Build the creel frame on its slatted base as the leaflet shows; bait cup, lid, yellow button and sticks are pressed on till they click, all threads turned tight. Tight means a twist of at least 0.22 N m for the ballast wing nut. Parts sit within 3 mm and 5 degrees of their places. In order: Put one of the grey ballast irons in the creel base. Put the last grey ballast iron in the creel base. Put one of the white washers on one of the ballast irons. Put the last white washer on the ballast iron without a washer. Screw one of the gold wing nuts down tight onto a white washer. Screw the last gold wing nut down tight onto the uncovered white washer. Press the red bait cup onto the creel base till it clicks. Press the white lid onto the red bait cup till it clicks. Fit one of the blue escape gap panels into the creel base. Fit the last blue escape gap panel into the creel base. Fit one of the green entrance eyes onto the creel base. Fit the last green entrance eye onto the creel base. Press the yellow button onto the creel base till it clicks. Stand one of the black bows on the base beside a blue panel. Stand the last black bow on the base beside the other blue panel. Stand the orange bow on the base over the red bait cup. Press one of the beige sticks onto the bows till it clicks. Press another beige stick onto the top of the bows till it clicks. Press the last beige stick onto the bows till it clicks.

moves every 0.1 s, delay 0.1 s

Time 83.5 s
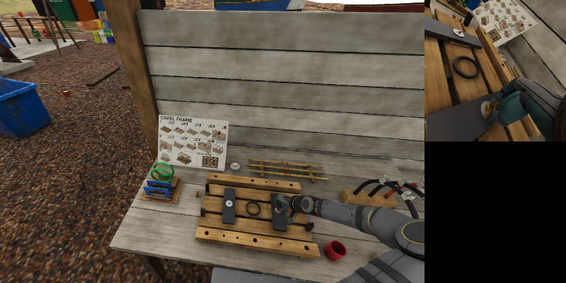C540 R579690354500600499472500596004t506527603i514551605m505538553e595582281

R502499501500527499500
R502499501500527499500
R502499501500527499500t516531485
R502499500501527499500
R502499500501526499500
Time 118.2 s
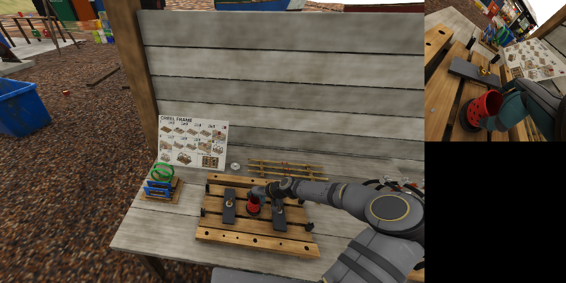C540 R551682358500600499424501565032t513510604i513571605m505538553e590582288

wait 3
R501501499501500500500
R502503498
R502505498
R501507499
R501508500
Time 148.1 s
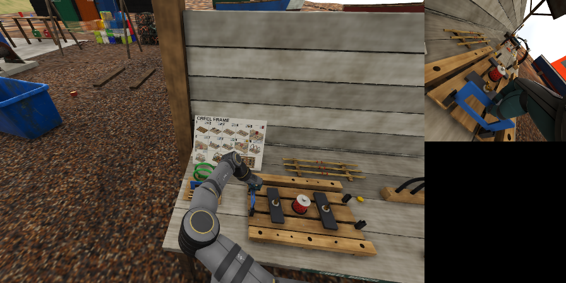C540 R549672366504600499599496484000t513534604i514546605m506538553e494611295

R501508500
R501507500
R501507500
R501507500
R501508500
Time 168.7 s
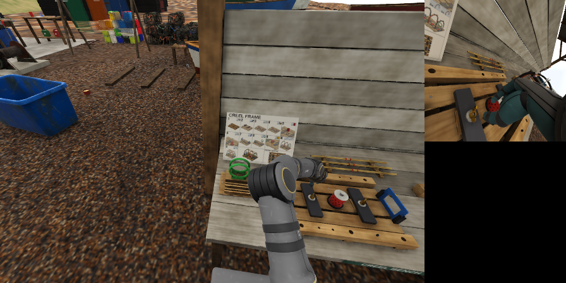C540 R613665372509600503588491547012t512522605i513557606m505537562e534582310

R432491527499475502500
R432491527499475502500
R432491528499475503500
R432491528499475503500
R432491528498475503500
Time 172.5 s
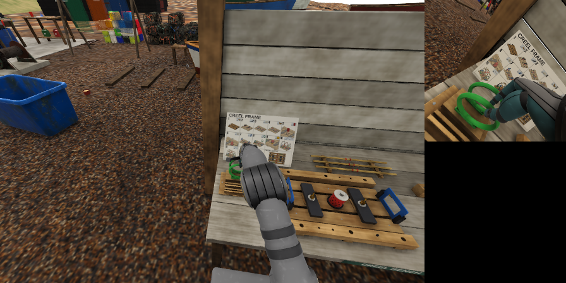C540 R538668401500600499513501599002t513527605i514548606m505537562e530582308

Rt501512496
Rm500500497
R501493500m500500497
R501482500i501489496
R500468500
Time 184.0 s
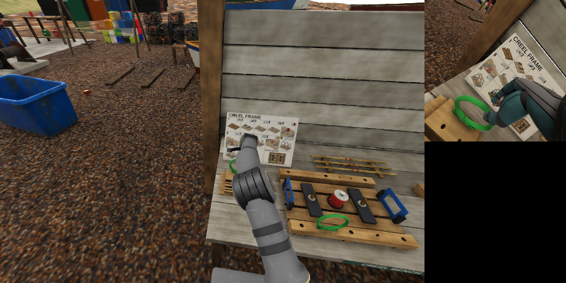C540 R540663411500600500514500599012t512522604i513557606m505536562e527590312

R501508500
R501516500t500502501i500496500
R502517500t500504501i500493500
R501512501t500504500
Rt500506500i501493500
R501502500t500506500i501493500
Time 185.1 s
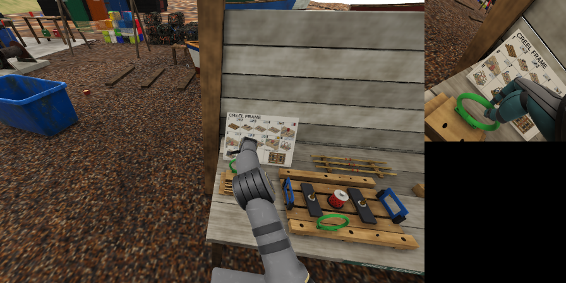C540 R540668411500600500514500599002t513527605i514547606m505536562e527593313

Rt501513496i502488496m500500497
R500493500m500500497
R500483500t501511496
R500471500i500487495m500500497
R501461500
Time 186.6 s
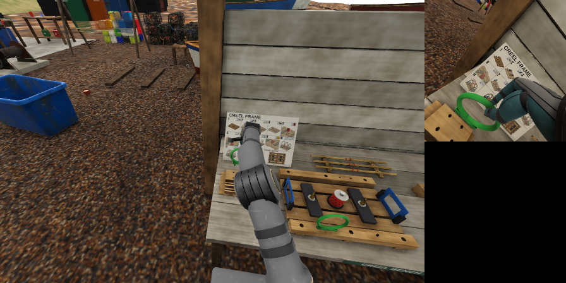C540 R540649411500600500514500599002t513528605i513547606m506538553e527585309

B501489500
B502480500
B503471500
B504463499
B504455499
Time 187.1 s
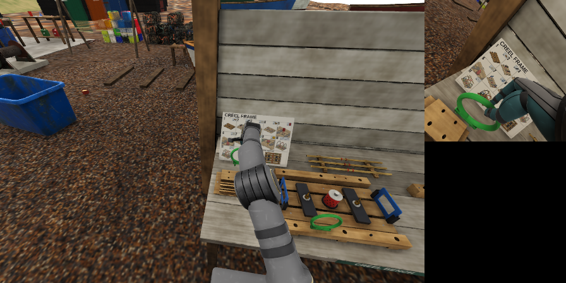C540 R540649411500600500514500599002t513528605i513547606m506538553e526585309

B505448499
B505442499
B506437499
B506432499
B507428499
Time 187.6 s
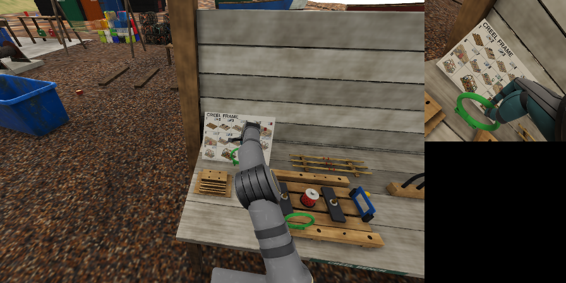C540 R540649411500600500514500599002t513528605i513547606m506538553e528585309

B507425499
B508423499
B507423499
B507423499
B507424499
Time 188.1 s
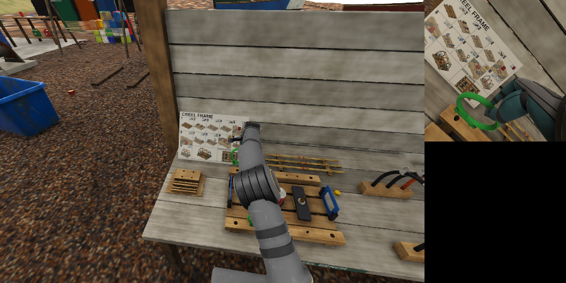C540 R540649411500600500514500599002t513528605i513547606m506538553e527585309

B507426499
B507430499
B506435499
B506439499
B505445499
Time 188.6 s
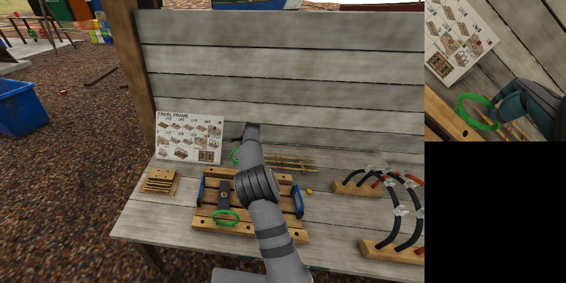C540 R540649411500600500514500599002t513528605i513547606m506538553e527585309

B505452500
B504460500
B503467500
B502475499
B501484500
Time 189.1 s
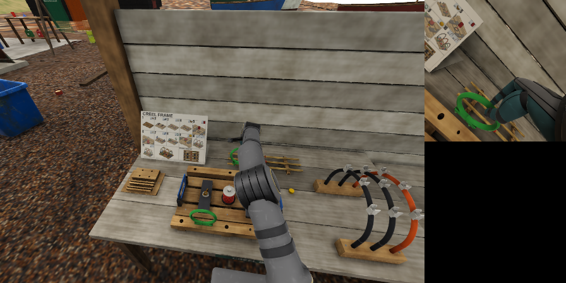C540 R540649411500600500514500599002t513528605i513547606m506538553e527585309

B501492500
hold
hold
hold
hold
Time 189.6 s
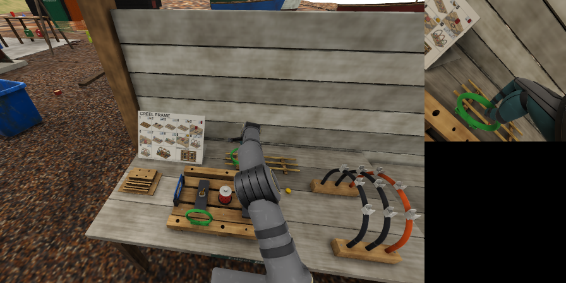C540 R540649411500600500514500599002t513528605i513547606m506538553e527585309

hold
R512501491
R522504482500499500500
R526510479
R522515482
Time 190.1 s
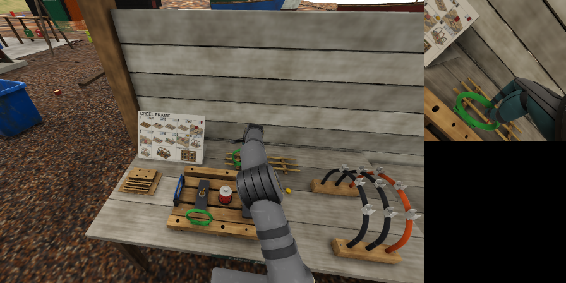C540 R545651408500600500513500599002t513528605i513547606m506538553e529581308

R513517489t500512496
R507516494
R503512498
R502508499
R501504500
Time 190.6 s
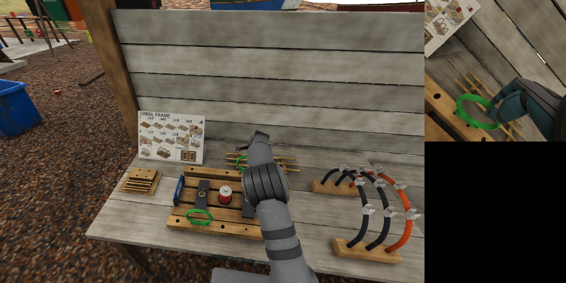C540 R548656405500600500513500599001t512529604i513547606m506538553e531581308

R501502500
hold
hold
hold
hold
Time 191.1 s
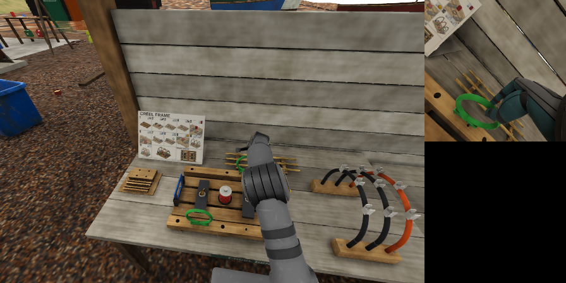C540 R548657405500600500513500599001t512529604i513547606m506538553e531581308

R500500500500501501500
R500501501500503501500
R500501501500505502500
R500502502500506501500
R501504501500505501500t502511496
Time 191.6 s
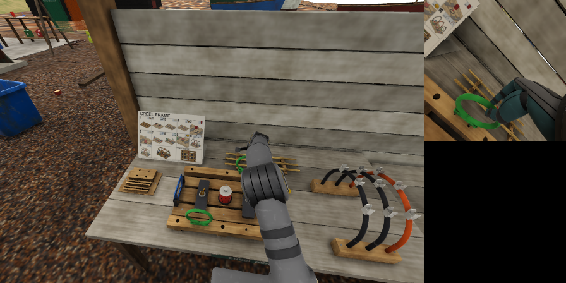C540 R548658405499600500517500599001t512529604i513547606m506538553e530582308

R501506501
R501507500
R501507500
R501507499
R501507499
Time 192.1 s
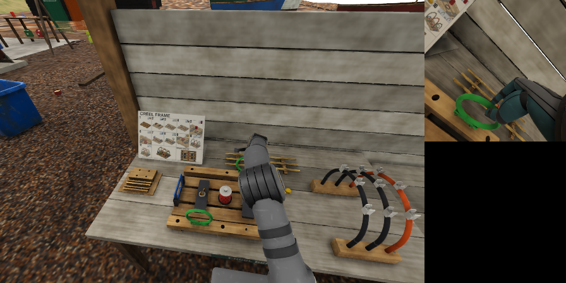C540 R548660406498600500519501598001t512528604i513547606m506538553e529583309

R501507500
R500508500
R500508500
R500508500
R501507500
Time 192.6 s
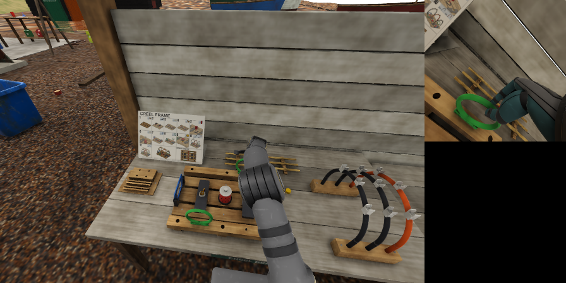C540 R548663406499600500519501598001t512528604i513547606m506538553e530585310

R501506500
hold
hold
hold
hold
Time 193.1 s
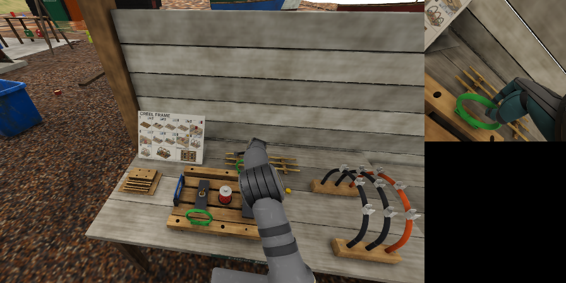C540 R548665406498600500519501598000t512529604i514545605m506538553e530585310

Rt503511497i502490496
Rt502509498i501492497
Rt501504499i501497499
Rt499500500i500501500
Rt500499500i500501500
Rt500498500i500502500
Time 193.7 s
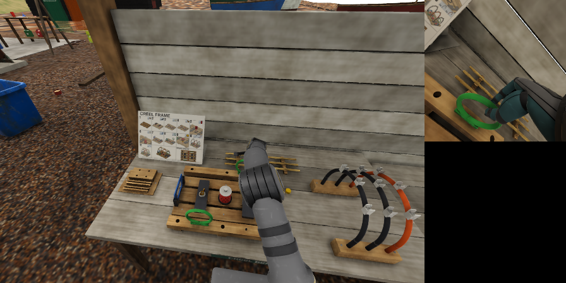C540 R548665406498600500519501598002t512528604i514547605m506538553e530585310

Rt500497500i500502500
Rt500500499i499500500
R501489500t500494500i499508500m500500502
R501477499t500488500i499514500m500499504
R512476496500505500500t500486501i499516500
R525485491500511500500t501490500i500512500m500499506
R539503486500518500500t500496500m500500505
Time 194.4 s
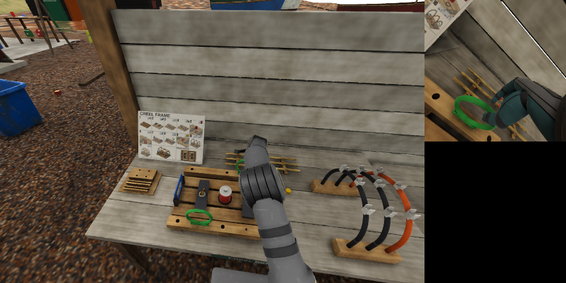C540 R549660405498600500521500598021t512516604i513561606m506537556e530583308

R547517483500522500500m500500505
R552526482500524500500
R554530481500525499500
R554531481500525499500
R553532481500525499500e496526512
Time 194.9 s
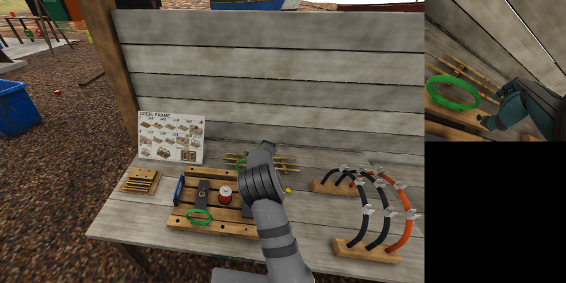C540 R567667399498600500549501587025t512513604i513565605m506536562e529586310

R553532481500526499500
R553532481500526499500
R553531481500525499500
R553531481500525500500
R553533481499524500500
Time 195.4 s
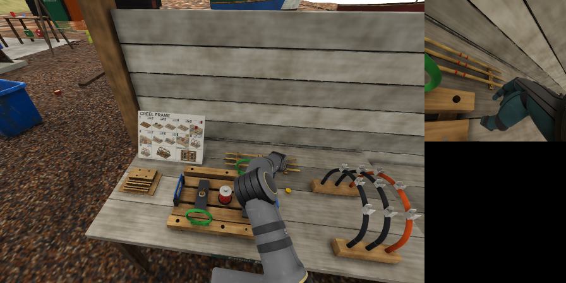C540 R588679392499600500575500566025t512514604i513565605m506536562e530598316

R551535482499524500500
R540537486500519499500
R526538491500512499500
R512531495
R505520498500502500500
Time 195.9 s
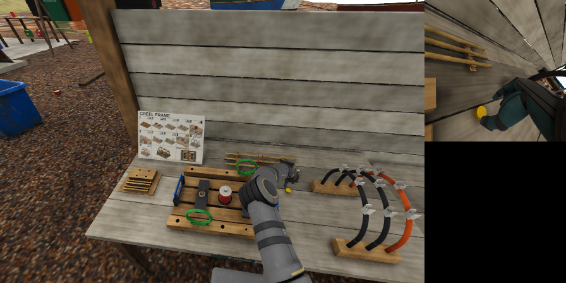C540 R604693386500600500590500544025t512514604i513565605m506536562e535612319

R502510499
hold
hold
R500500500
hold
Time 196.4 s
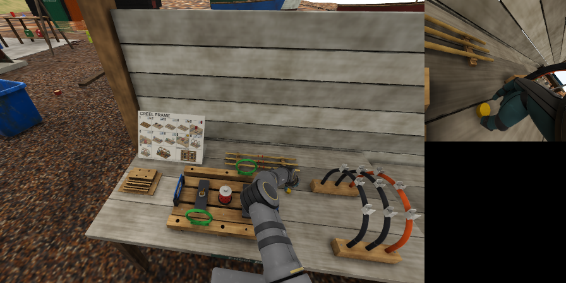C540 R604697386500600500590500543025t512514604i513565605m506536562e536614320

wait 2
R500509500
R499517499t500503500i500497500
R499518499t500505500i500495500
R499512500t500505500i500495500
Rt500504500i500495500
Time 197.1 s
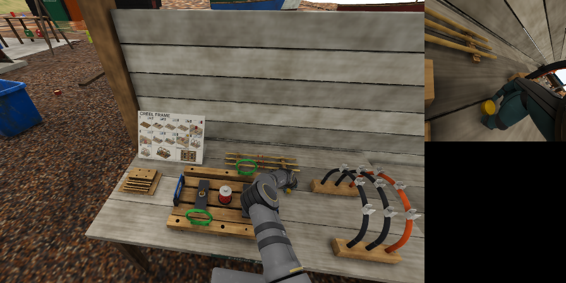C540 R604702386500600500590500543019t513517604i513561605m506536562e536617320

Rt500504500i500495500
Rt500504500i500495500
Rt500504500i500494500
Rt500505499i500494498
Rt501517495i502482494m500500498
Rt503528490i505473488m500500497
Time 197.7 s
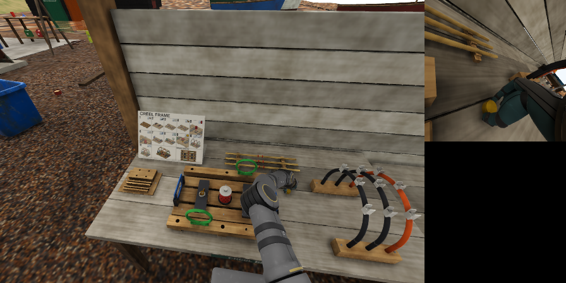C540 R604702386500600500590500543014t513520605i513556605m506536562e536617320

Rt504531487i506471486
Rt504531487i506470486m500500497
Rt503531487m500500497
R501492500
R501477500m500500497
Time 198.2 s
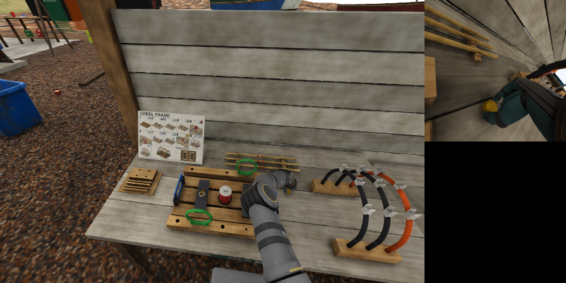C540 R604702386500600500590500543012t513522604i512555605m506537557e536617320

R501458500
R500441499e487465495
R496432496500501500500m500500498e483458491
R489429490e477455487
R478436481500503500500
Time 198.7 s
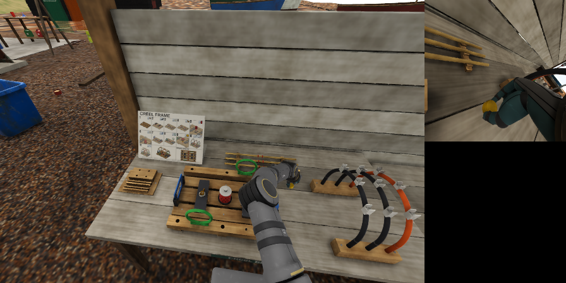C540 R603684385500600500590500543012t513522604i512555605m506537554e532604318

R465450469500504500500m500501499
R453467460500506500500
R445483453499506500500
R442494451499507500500
R441501450499507500500
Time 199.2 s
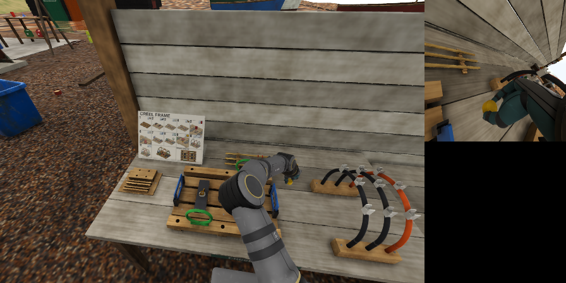C540 R588668373500600501593500538012t513522604i512555605m506538553e513591305

R441504449499507500500
R440505449499507500500
R440505449499507500500e452506443
R441504450500507500500e456509438
R441504450500507500500e461512434
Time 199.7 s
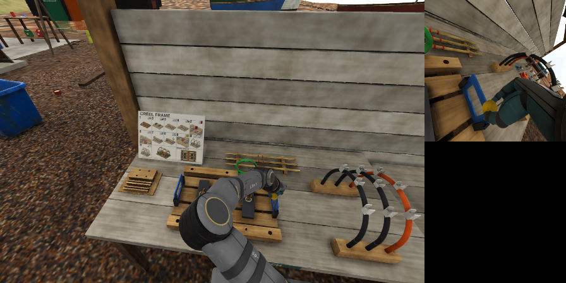C540 R565669353500600500596500529012t513522604i512555605m506538553e494590285

R441504450500507500500
R443510452499506500500
R448519456499506500500
R460529466
R476535479
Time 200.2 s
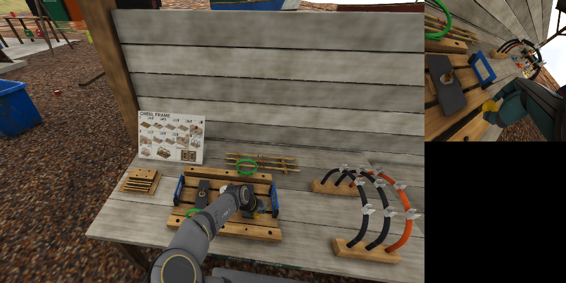C540 R543673335500600500598500521012t513522604i512555605m506538553e484595261

R489535490
R497529497
R500520499
R501512500
hold
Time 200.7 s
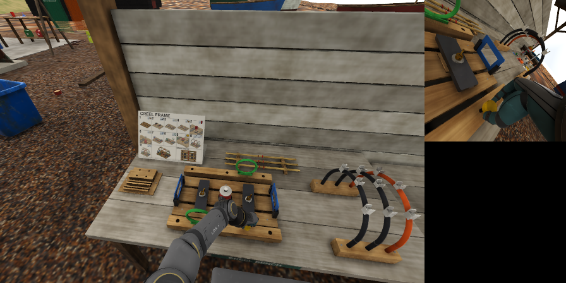C540 R538684331500600500598500520012t513522604i512555605m506538553e482600261

R501503501
R501502501
hold
hold
hold
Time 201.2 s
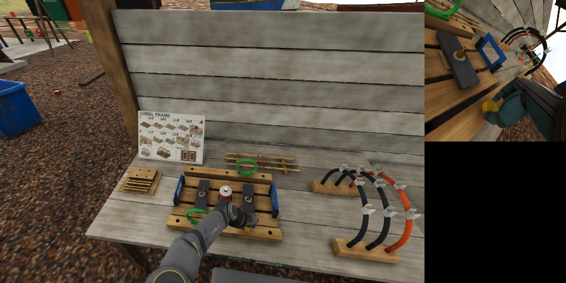C540 R538686331500600500598500520012t513522604i512555605m506538553e482600262

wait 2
R501500501
R501502502
R501504502
R502506502
R502507501
R502507500
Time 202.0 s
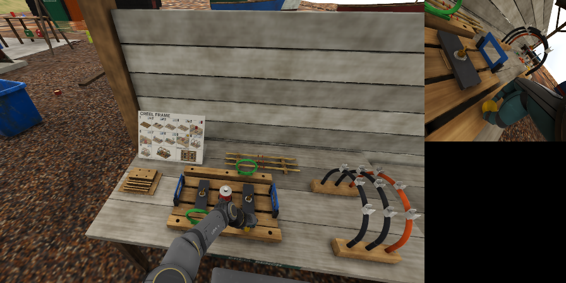C540 R538687331500600500598500520012t513522604i512555605m506538553e482601263

R501507500
R501507500
R500506501
hold
R501500500
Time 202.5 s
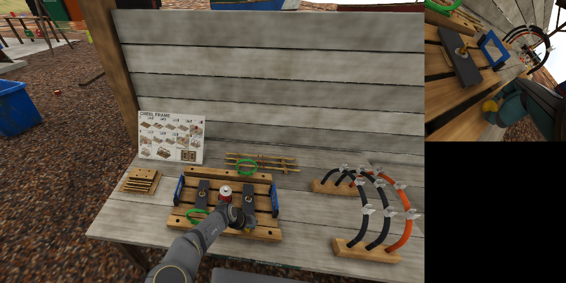C540 R538690331500600500598500520012t512522604i512555605m506538553e482602264

hold
hold
R501500501
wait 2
R501502501
R501504501t504535483i507465481
R501506500t504536482i507464480
R500507500
R500508500
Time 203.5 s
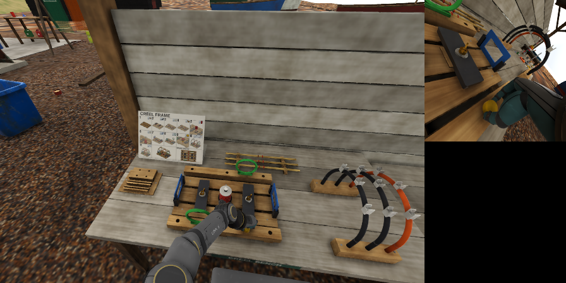C540 R538690332500600500598500520012t512522604i513555605m506538553e482602264

R500509500
hold
R501508500
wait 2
R501505500
R501502500
R501500500
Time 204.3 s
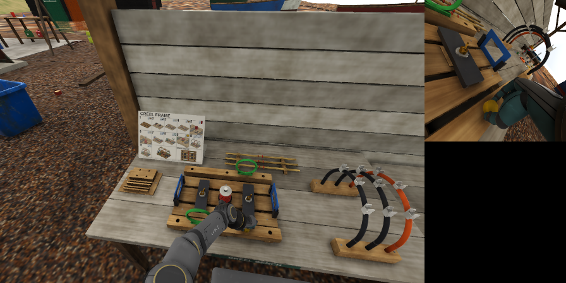C540 R538690332500600500598500520012t511522604i513555605m506538553e482603265

R501498500t505529489i505471487
Rt501510497i501489497
Rt500499500i500501500
Rt500499500
Rt500499500i501502500
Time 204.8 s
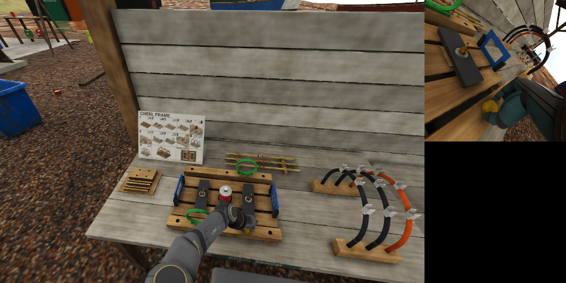C540 R538690331500600500598500520015t511520604i513557605m506538553e482602264

Rt500499500
R501499500t500495500i500505500m500500501
R501493501t501493500i500507500m500499505
R501487501t501495500i499505500m500500505
R501487501t501498500m500500505
R501492500t501501500m499500505
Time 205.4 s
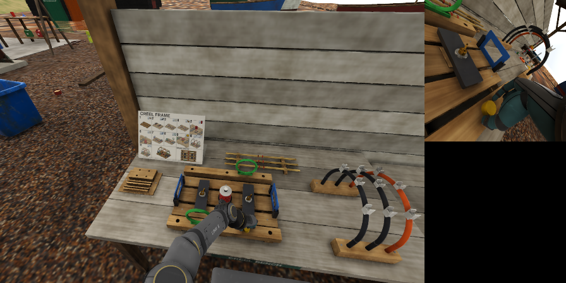C540 R538688331500600500598500520024t512514604i513564605m506537557e483601263

hold
hold
Rm500500502
hold
hold
hold
R501500501
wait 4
